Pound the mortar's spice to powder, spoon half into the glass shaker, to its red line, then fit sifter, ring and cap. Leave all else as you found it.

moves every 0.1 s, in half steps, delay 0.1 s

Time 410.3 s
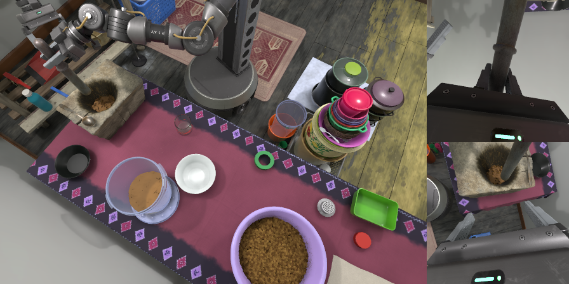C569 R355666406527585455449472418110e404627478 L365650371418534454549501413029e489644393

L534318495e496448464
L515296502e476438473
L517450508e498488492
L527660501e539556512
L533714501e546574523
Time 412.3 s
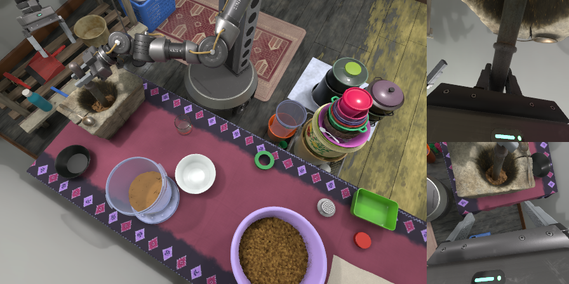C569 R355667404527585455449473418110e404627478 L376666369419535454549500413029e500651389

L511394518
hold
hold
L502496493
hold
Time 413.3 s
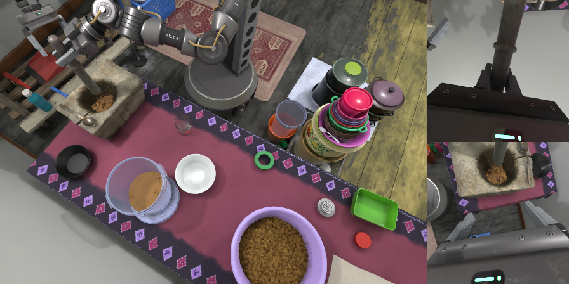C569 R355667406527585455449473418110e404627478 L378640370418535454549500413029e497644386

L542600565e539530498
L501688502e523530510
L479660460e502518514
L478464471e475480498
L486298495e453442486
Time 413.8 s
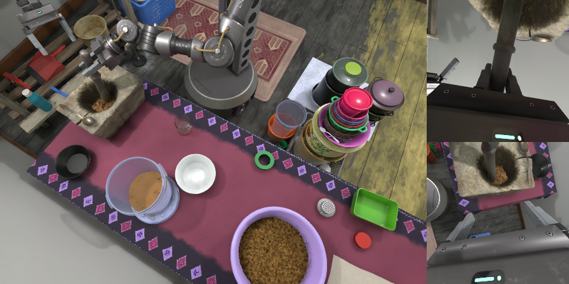C569 R355666406527585455449473418110e404627478 L382667377418534453549499413029e504651387

L497304511
L503452510
L491642490
L486728464e510550530
L515614465e521522503
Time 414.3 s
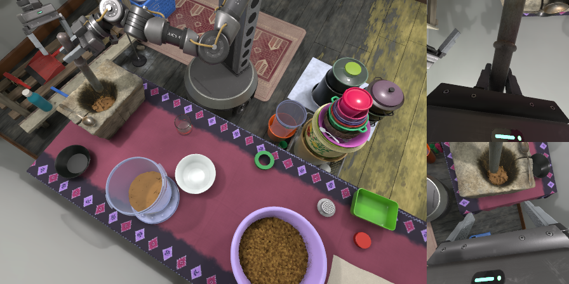C569 R356666407527585454449472418110e404627478 L378649376418534454549501413029e499646386

L551396480e529470461
L576298496e530456450
L581334495
L565450497
L514586498
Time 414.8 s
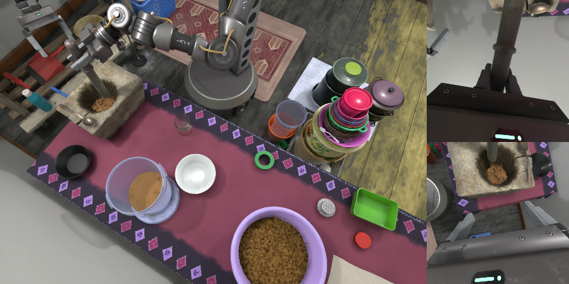C569 R355666406527585455449473418110e404627478 L388642370418535454549500413029e507645381

L467670499e497538528
L450682505e471542545
L468512513e461498517
L491328519e451448488
L505284511e453436479
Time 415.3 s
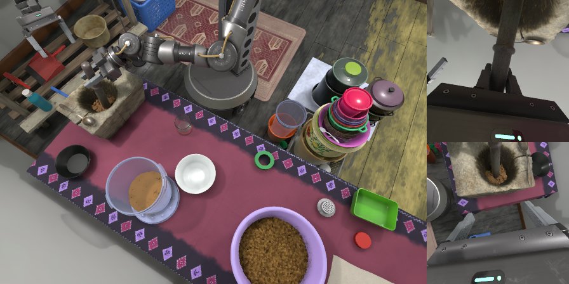C569 R354667405527585455449473418110e404627478 L383668370418534455549501413029e507652385

L505368511
L491544513
L471672508
L474706497e492548539
L498528468e494496500
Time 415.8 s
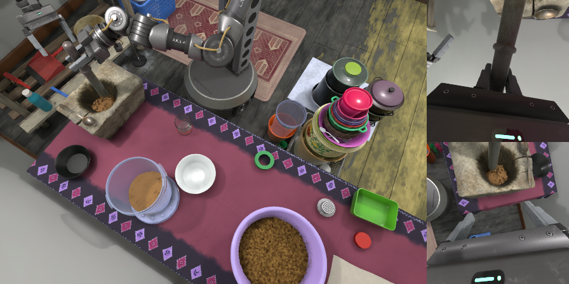C569 R355666406527585455449473418110e404627478 L380655372418534454549501413029e503647385

L522326442e492432456
L535294429e499426451
L534380435e504454470
L512574482e511524510
L485704529e499574550
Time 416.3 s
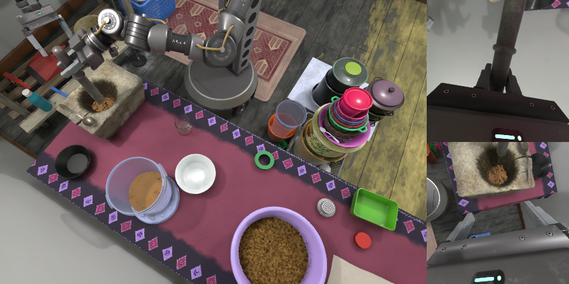C569 R355666406527585455449473418110e404627478 L383642360418535454549500413029e504641380

L483630559e486550541
L499398544e472474497
L514282515e469432471
L517342516e473454484
L510526522e496510509
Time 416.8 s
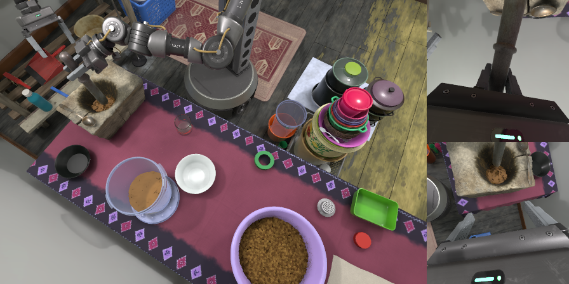C569 R354667405527585455449473418110e404627478 L380645365418534454549500413029e503643382

L491674529e507556533
L480700524e493558543
L464504491e459486515
L451308457e424408485
L448302444e422400486
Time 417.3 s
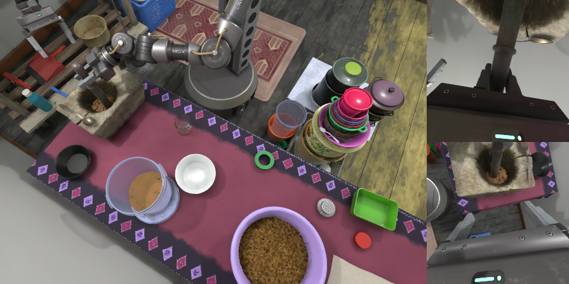C569 R354667405527585455449473418110e404627478 L377667368418535454549500413029e502649387

L468444467e450458507
L505644509e506554529
L535690536e534586532
L543526538e527528499
L530314519e496448468
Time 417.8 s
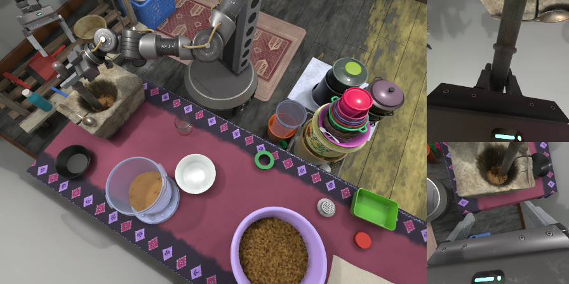C569 R355667405527585455449473418110e404627478 L372666363419536454549500413029e497647389

L522296504e482436470
L520454513e498490494
L520658521e528558521
L514712527e524574537
L480536532e470510527
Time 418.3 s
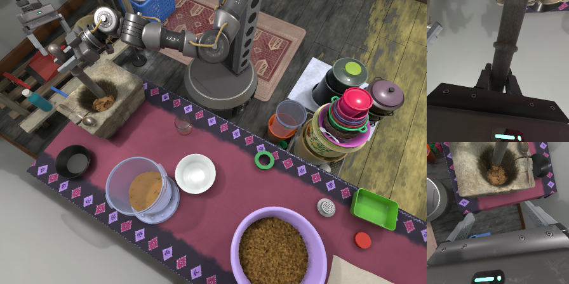C569 R355666406527585455449473418110e404627478 L377650367418534454549501413029e500644385

L436324532e408426510
L424302535
L451446532
L506640509
L554694484e553576511
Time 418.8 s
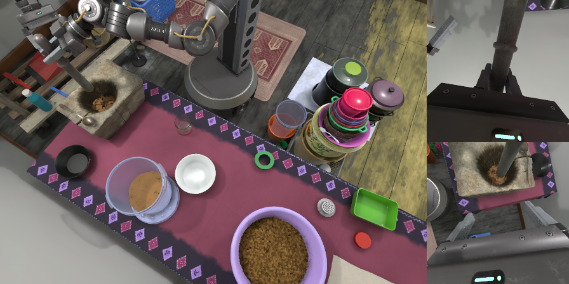C569 R355666406527585455449472418110e404627478 L365642374418534454549500413029e487639390

L560528478e544516478
L530320490e498446463
L511298501e476438473
L514448505e496486493
L524658498e535554513
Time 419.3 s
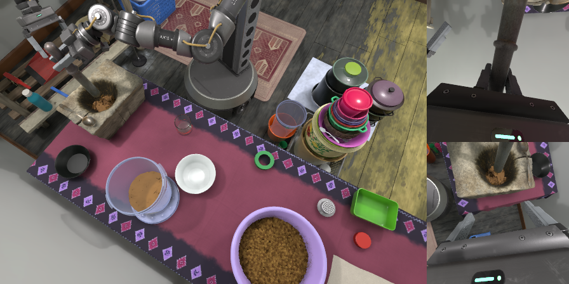C569 R355667405527585455449473418110e404627478 L373641369418535454549500413029e493640386

L536712495e546574523
L527538532e510522508
L500316577e456458497
L487304599e436452509
L491444575e463486516
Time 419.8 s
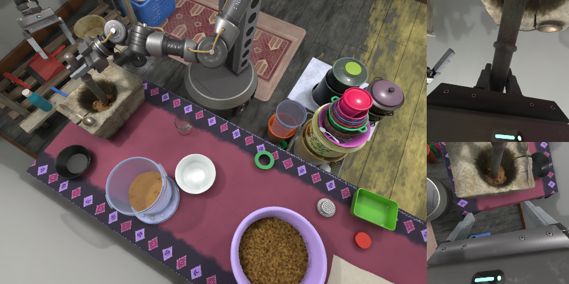C569 R355667404527585456449473418110e404627478 L376652374418535454549500413029e497646387

L503644505e516532512
L516696444e538542504
L517540441e520502489
L503324479e478450479
L496294507e465444485
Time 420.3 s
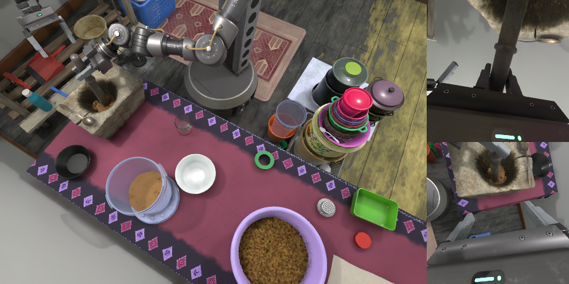C569 R355667404527585455449473418110e404627478 L376666374419536453550498413029e498648388

L504444507e485484500
L508650483e520540513
L517706456e529554517
L521542463e516506491
L514314490e483440469
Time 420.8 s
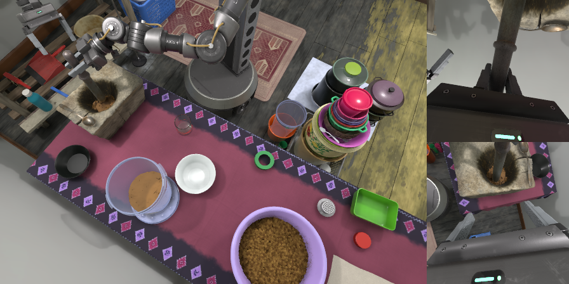C569 R355666406527585455449472418110e404627478 L376666372419535454549501413029e499648388

L512294513e473440476
L513392517
L511478510
hold
hold
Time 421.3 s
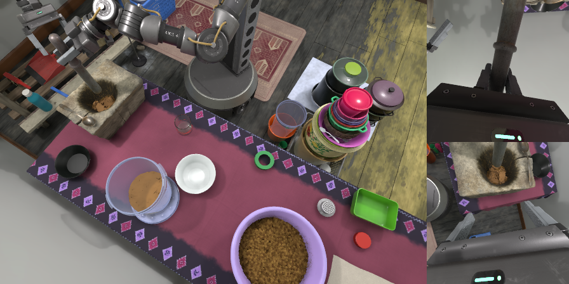C569 R355666406527585455449472418110e404627478 L378640371418535454549500413029e498641384

L529496530
L572494576
L574550575e548532493
L527632524e532526502
L479706475e504532522
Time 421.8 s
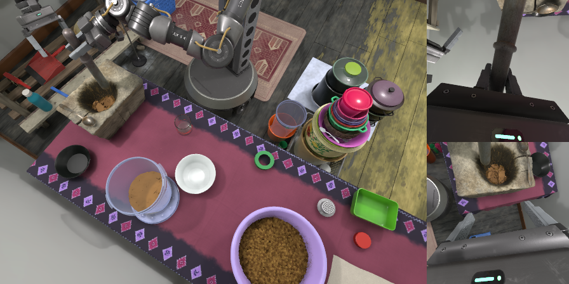C569 R355667406527585455449473418110e404627478 L386643379418535454549500413029e504645383

L466614468e483516521
L477406490e466468497
L492286508e458442484
L502320514
L500472508
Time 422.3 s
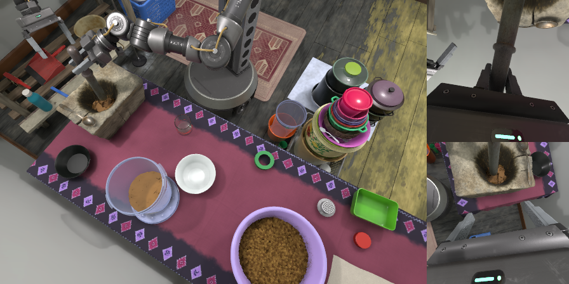C569 R354667405527585455449473418110e404627478 L380649374418535454549500413029e501642382

L481642491
L476730471e499552535
L508616469e513524509
L548402477e528470464
L574296484e535448447
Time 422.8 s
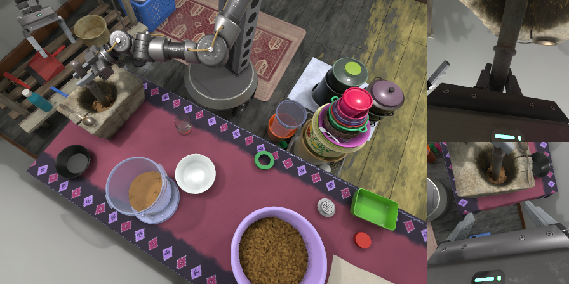C569 R354667405527585455449473418110e404627478 L377668370418534454549500413029e501647386

L577328479e534460458
L561448482
L513588494
L469670506e489550536
L454678521e462552552
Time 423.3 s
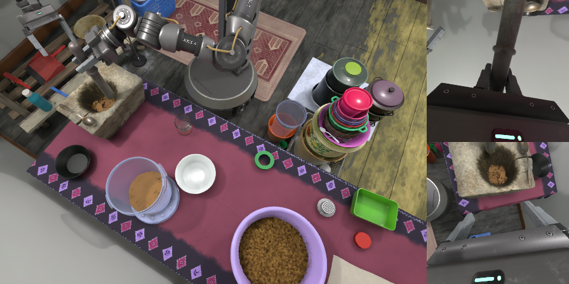C569 R355666406527585455449473418110e404627478 L391647366418534454549500413029e511643378

L473504522e461498517
L493326520e457444485
L505286511e459436480
L508376514e468466496
L492544517e490510511
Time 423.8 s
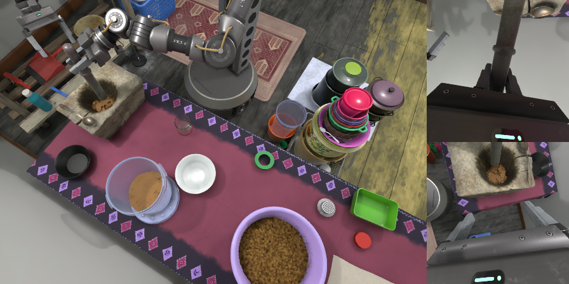C569 R355667405527585455449473418110e404627478 L383643369418535454549500413029e504641380

L473666514e494544531
L472716505e485556545
L489544474e486502510
L507328442e486432464
L519290424e491418453
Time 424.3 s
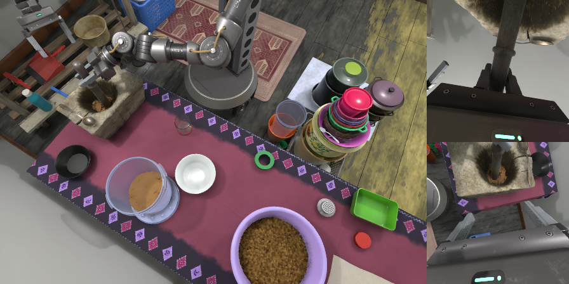C569 R354667405527585455449473418110e404627478 L378668370418534454549500413029e502647385

L519380431e495448472
L507580481e505524511
L492704533e499580550
L496618563e491554538
L506388546e480474495
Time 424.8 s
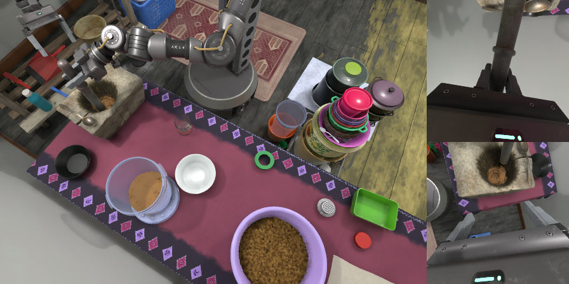C569 R355667405527585455449473418110e404627478 L379660360418535454549501413029e503644382

L516278514494498500492e475428469
L519356516e479454483
L512550522499500496492e501518510
L496696530e506566538
L480682524e489556542
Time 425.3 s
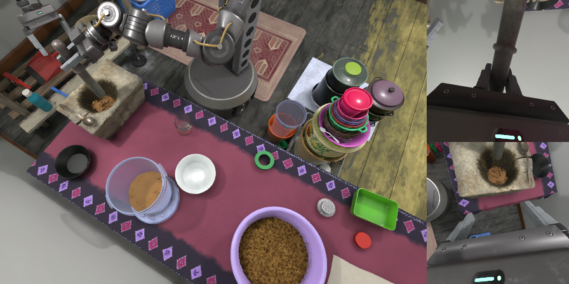C569 R356666406527585455449472418110e404627478 L381644366418534454549500413029e502640381

L456456491e447470512
L441294464e417402491
L440314460e417406499
L471490485e458482520
L514676515e513572534
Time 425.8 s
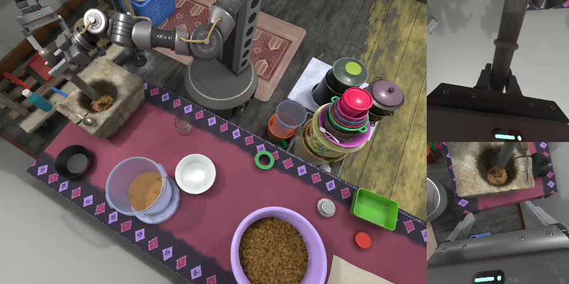C569 R355666406527585455449473418110e404627478 L369642363418535454549500413029e492635384

L546674531e541580520
L548474524e527506485
L530298511e496438464
L518316504e486440473
L520492513e506504498
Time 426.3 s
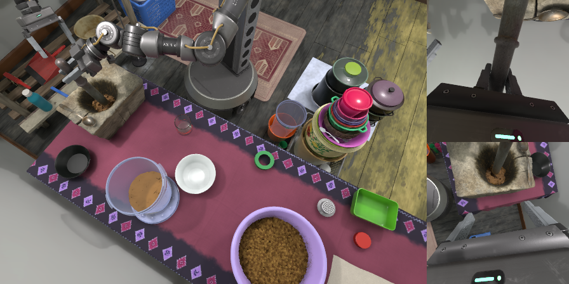C569 R355667405527585455449473418110e404627478 L374648365418534454549500413029e497640383

L526686518e531572525
L517688526e519572534
L479486539e463496522
L442306547e410426512
L429318552e402424522
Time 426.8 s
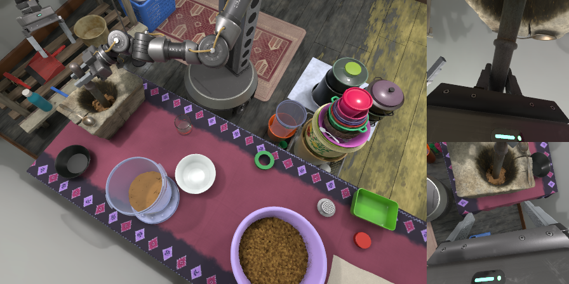C569 R355667405527585455449473418110e404627478 L376663369419535454550500413029e499646386

L463486539e451486528
L516676500e522558521
L554678471e554564500
L552484470e533500475
L520308490e494444469
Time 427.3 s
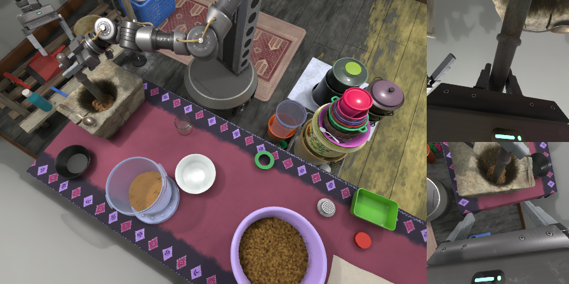C569 R355667406527585455449473418110e404627478 L370665373419535452550498413031e494645389

L502330501e479448483
L515494502e504502499
L530686488e536566517
L539692492e540570518
L530506533e509512502
